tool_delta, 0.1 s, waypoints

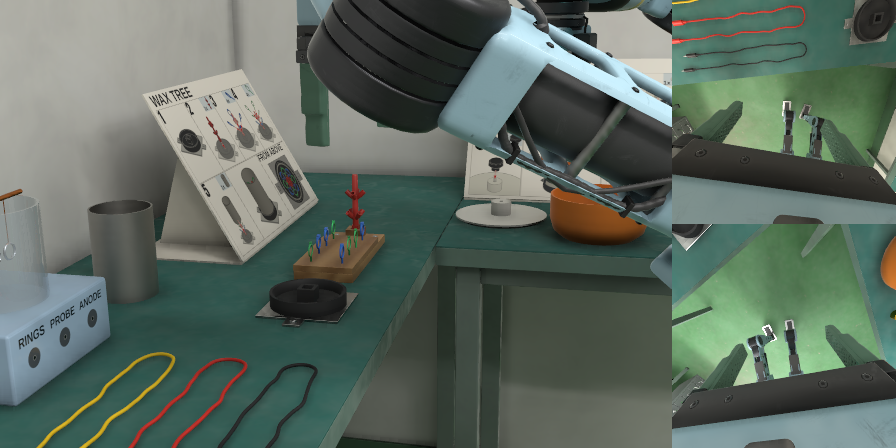R 276 175 1133, 0 100 0, 56 0 83, 110. L 15 124 837, 0 100 0, 56 0 83, 110. Base. Camera 416, -1 26 97, 100 2 0

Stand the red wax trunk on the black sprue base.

R500500500 L500500500 B531515596
